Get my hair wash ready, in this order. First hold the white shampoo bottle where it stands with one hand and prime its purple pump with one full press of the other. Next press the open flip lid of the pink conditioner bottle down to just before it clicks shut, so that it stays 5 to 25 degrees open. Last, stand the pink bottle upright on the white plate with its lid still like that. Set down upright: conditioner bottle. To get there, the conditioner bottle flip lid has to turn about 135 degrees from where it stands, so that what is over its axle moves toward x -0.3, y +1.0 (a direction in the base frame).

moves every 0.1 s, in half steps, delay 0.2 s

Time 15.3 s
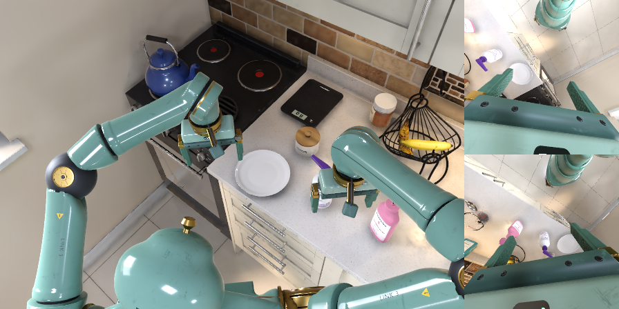C555 R542710359500600501400500494110e571643294 L469698387500600500400500493110e407658353

hold
R500502500 L500502500
R500508500e510520505 L500508500e500506500
R500518500e512532505 L500518500e499514498
R500528500e507538502 L500528500e500524500
R500536500e503542503 L498536501e499532503
R498544501e506548504 L497544499e496538506
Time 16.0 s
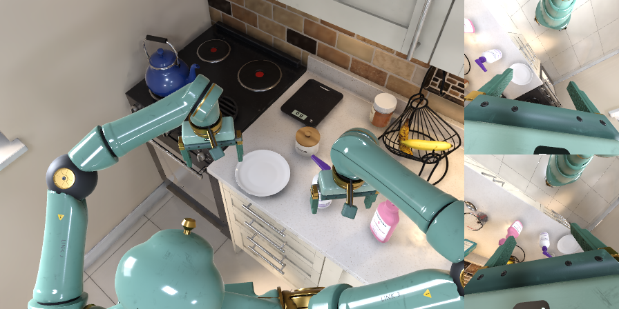C555 R541713359500600501400500494110e573647295 L470701387500600500400500493110e407659353

R498550501e511552507 L500552500e494542508
R500548500e511552507 L500548500e496540508
R500542500e508550506 L500542500e496538506
R499540498e510552505 L500540500e497538505
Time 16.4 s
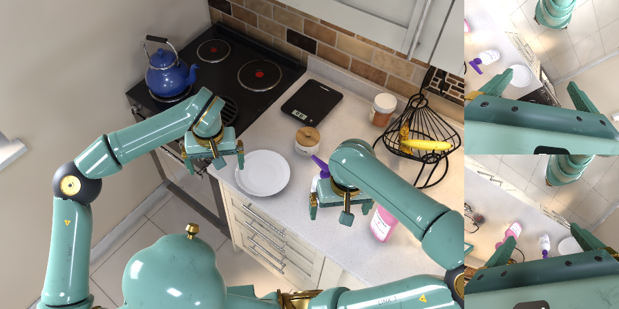C555 R541722360500600501400500494110e574657296 L469710388500600500400500493110e407667354

R499540498e513554506 L499540498e496538508
R500538500e513554508 L499538498e496538508
R500536500e516560510 L500536500e498536507
R500538500e521566512 L498536501e498536507
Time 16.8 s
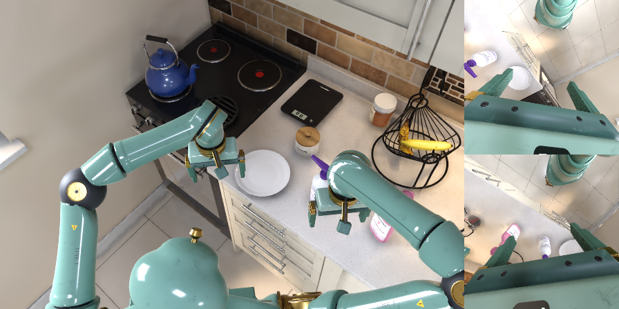C555 R541731360500600500400500494110e577668297 L469720388500600500400500493110e406675356

R501538502e520566517 L498538501498500501500e498536507
R499540504497500499500e514558518 L500538500e498536507
R498546507e507552521 L500542500e497540509
R499548509497500499500e502546518 L499540498e495540510
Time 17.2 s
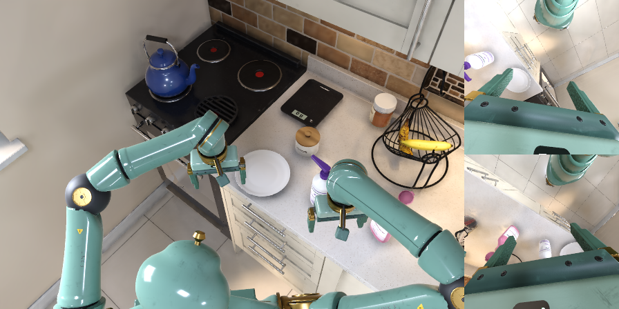C555 R542740360500600500400500494110e581682299 L469728388500600500400500493110e405683358

R499546509496500499500e499542515 L499538498e494538508
R499550511e500544519 L499542498e495540510
R499550511496500501500e500544519 L500542500e494542513
R499550511496500499500e498540520 L501542502e494540513
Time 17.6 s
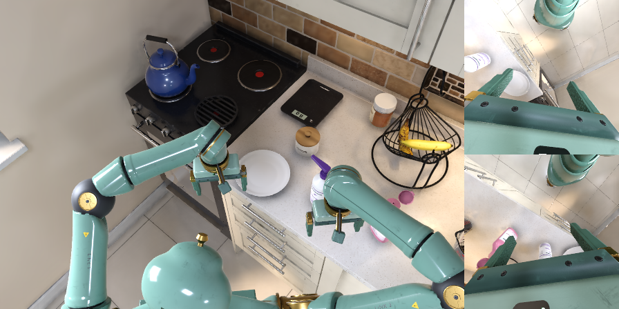C555 R541750362501600498400500494110e582692303 L469736388500600499400500493110e404692359

R499546509496500499500e497538518 L500538500e495538510
R499546509496500499500e497540518 L499536498e495536510
R499548511496500499500e498542520 L499538498e493538511
R499552511496500499500e499544521 L499542498e494542513
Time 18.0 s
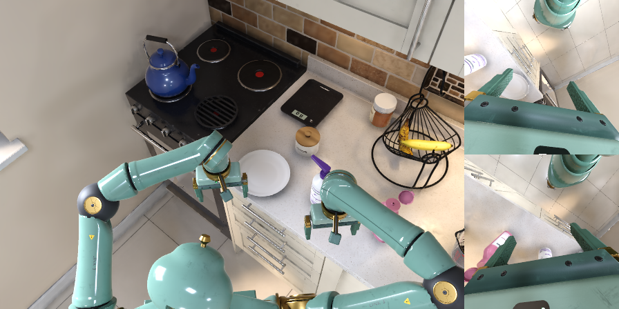C555 R541761364501600495400500494110e582701307 L470746388500600499400500493110e403700362

R500554513496500499500e499544523 L499542498e494542513
R498554513496500499500e499544523 L499542498e494540513
R497552511494500500500e497544524 L499540498e494540513
R499546511e496542520 L499536498e495538512
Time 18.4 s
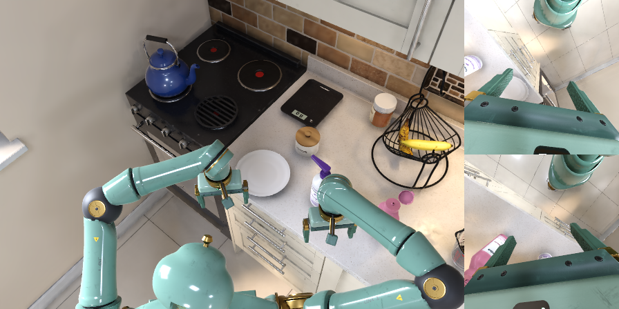C555 R541772367501600491400500494110e581710312 L469754388500600499400500493110e402709365

R499536509496500501500e496538514 L499528498e497534509
R499524504e497526509 L499518496502500499500e497522505
R501514502e498514507 L501508496
Re501504504 L501500496
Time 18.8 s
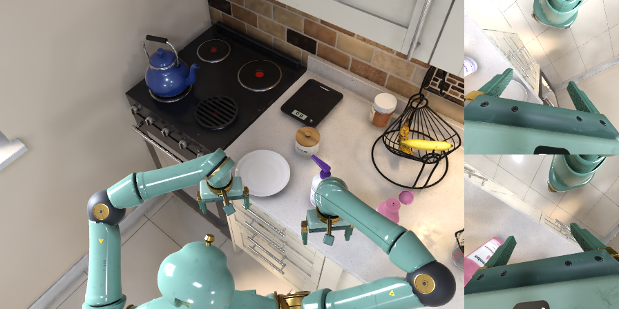C555 R541782370501599488400500494110e581719316 L469762388500600500400500493110e401717367

hold
hold
L498502501
hold
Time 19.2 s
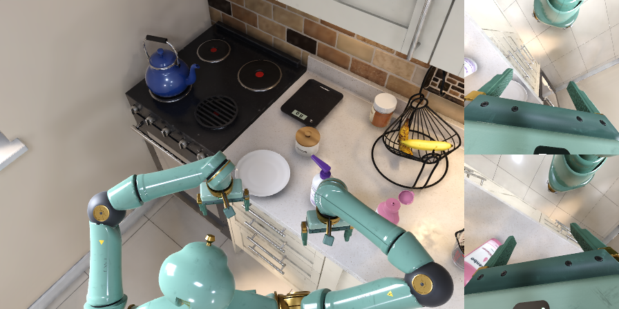C555 R541784370500599488400500494110e581721317 L470763387500600501400500493110e401718367

R501498502502500499500 L503500501502502499497
R502494508506498500500 L510498505503504497500
R507492521513496502500 L523496512509506495491
R511490534525494505500 L538496519518512490500
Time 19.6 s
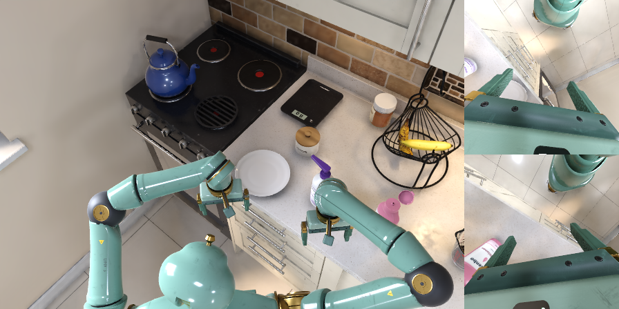C555 R541784370501599488400500494110e581721317 L470763387500600501400500494109e401718367

R515492546532494507500 L548494526523516486491
R519494553536492507500e537568492 L553494529524518484500
R518494557538490507500e541582495 L557492532526520483491
R519494559538490507500 L559492532528520483500
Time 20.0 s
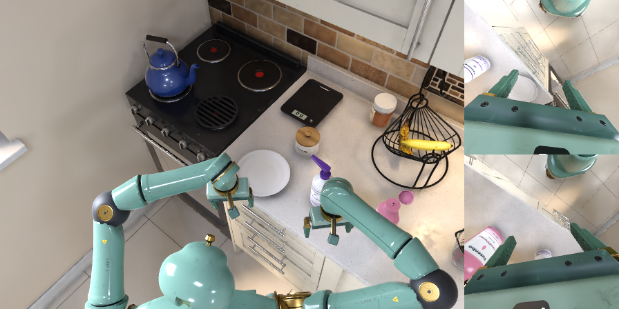C555 R543782377498600504400498490110e585727315 L477762391507599511400507502091e404719367

R519496559538492507497 L556490530530520482491
R517496558538492507500 L553490529528520483500
R512496557540490506500 L555490528528520483492
R511498555540490506500 L555490528527520481500
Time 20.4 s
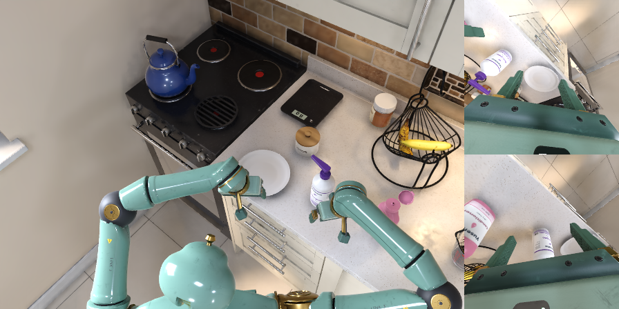C555 R548781389491595530402496483107e592745314 L489761398522593529403517519073e407721368

R507502554538492509500 L553490527527522481491
R502506552538492509500 L553488527528522483500
R497510549538492507500 L553488527528520483492
R493516542536492507500 L554488525528520483500
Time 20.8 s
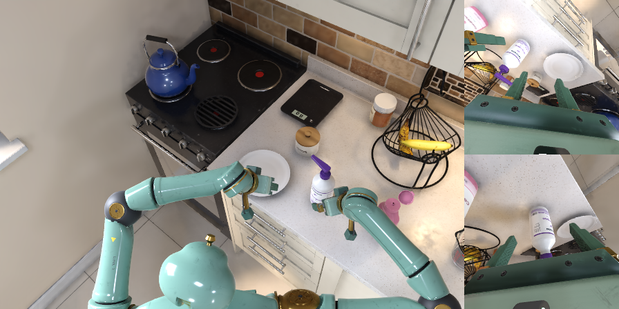C555 R551781402484582554403497475107e594753311 L500759405538583542410523537056e409724370

R489516531529492505500 L552488525528520483492
R492510520520496504500 L552488525529520480500
R495506510511498503500 L554488525527520481491
R497502503 L554486523528520483500
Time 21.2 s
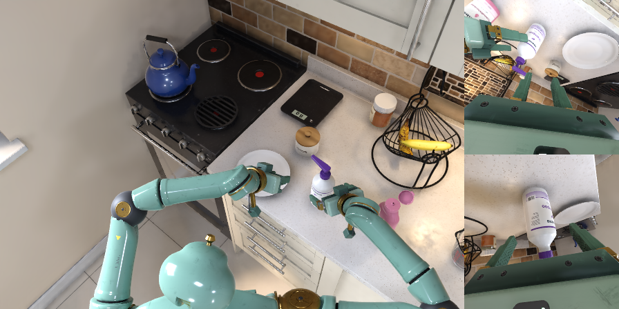C555 R550784411477566572405500469107e594754307 L512756411554568550420524555040e412728373

L554486525528520483491
L554488523528520483500
L552488525527520481491
L554488523529522480500
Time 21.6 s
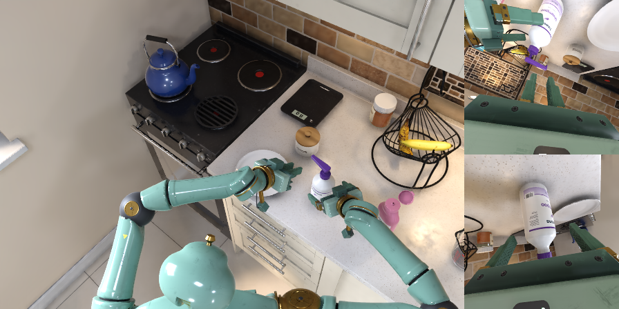C555 R549785413475562575405500468107e594754307 L524754416569550553432520570022e415735375

L554488523530520482495
L551490521528520483500
L546496519526520483495
L534504514524518484500
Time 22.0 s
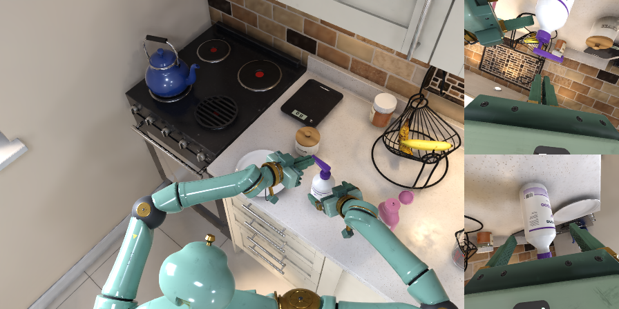C555 R549785413476562575405500468107e594754307 L535751421582530549446512583005e421744377

L521510508520514485500
L509512503513510489500
L502510499507506496500
L499504498503502497500
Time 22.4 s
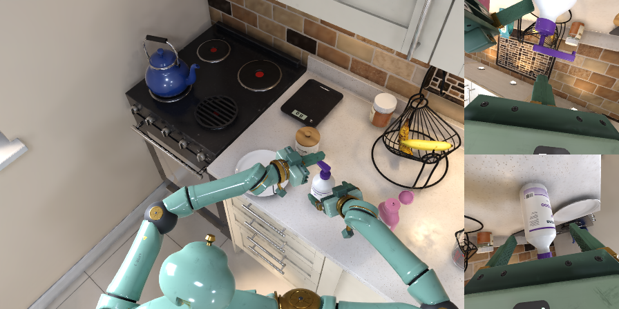C555 R549785413475562575405500468107e594754307 L543752424590513542458502591000e426753377

hold
hold
hold
hold
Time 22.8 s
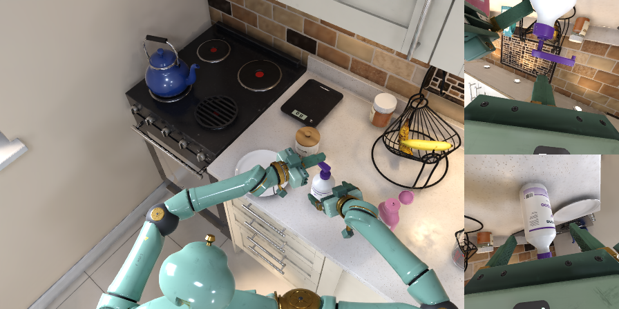C555 R549785413475562575405500468107e594754307 L543754424591509540460500592000e426757378

hold
R499498498
L499498498
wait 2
L498498501
hold
R497504503
R497510509
R494518521
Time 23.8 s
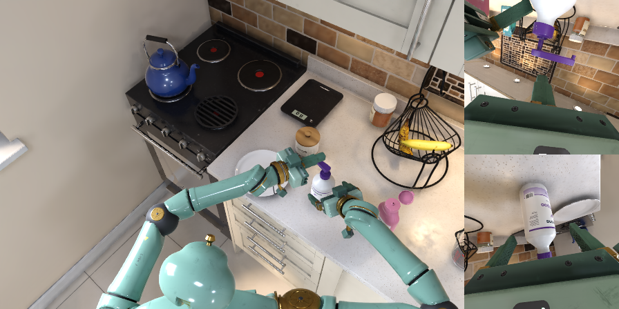C555 R549785412475562575405500468107e594754307 L543753424591509540460500592000e426756378

R493524532
R493528536
R492528534
R493520525
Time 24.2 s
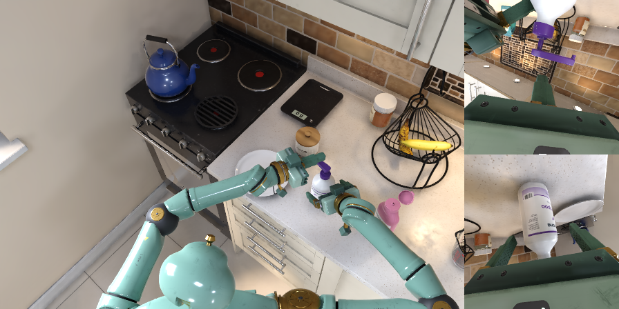C555 R548789417475562574405500468107e595757312 L543753424591509540460500592000e426756378

R496512514
hold
R500500500
L499498498
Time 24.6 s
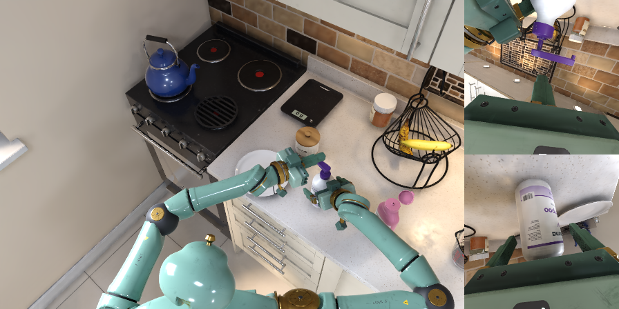C555 R547794423475562574405500468107e595761319 L543753425591509540460500592000e426756378

R500498500500500500460
R500498500500500500460
R499498498500500500460
R499498498500500500460
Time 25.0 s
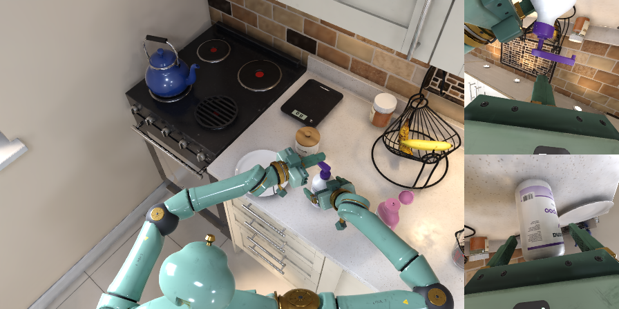C555 R547794423475562574405500468089e595761319 L543753424591509540460500592000e426756378

R499498498501500502490
R499498498501500502490
R499498498500500500490
hold
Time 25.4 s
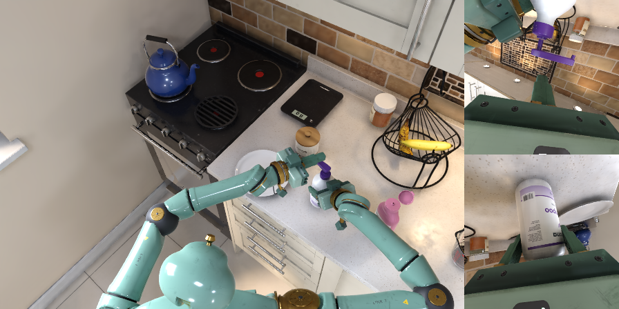C555 R547794423475562575405500468071e595761319 L543753424591509540460500592000e426756378

hold
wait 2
L499506498
L499514498
L497524499
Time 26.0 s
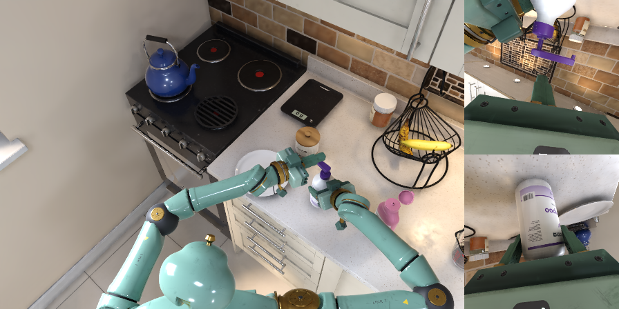C555 R547794423475562574405500468071e595761319 L543753424591509540460500592000e426756378

L497534499
L497534499
L499528498
L499522498
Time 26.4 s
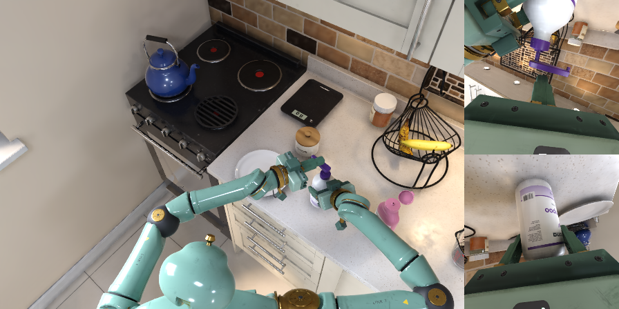C555 R547794423475562574405500468071e595761319 L543760424591509540460500592000e425761379

L499522498
L499522498
L499524498
L500522500
